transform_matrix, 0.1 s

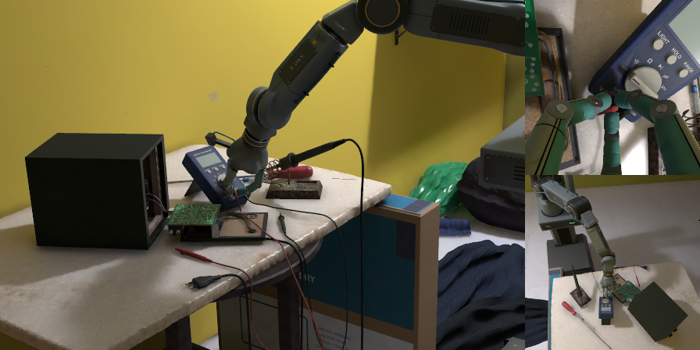R 742 251 63, 52 -12 -85, -5 -99 11, 10, tips 0 -10 146, 10 5 147, -15 8 146. Camera -391 1762 760, 54 -77 -33, -83 -56 -4
matrix: 0.854 -0.054 0.517 0.742 0.011 -0.992 -0.122 0.251 0.520 0.110 -0.847 0.063; gripper: 0.010; thumb: 0.000 -0.010 0.146; index: 0.010 0.005 0.147; middle: -0.015 0.008 0.146

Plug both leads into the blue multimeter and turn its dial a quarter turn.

matrix: 0.854 -0.053 0.517 0.744 0.012 -0.992 -0.122 0.255 0.520 0.110 -0.847 0.063; gripper: 0.009; middle: -0.015 0.007 0.146
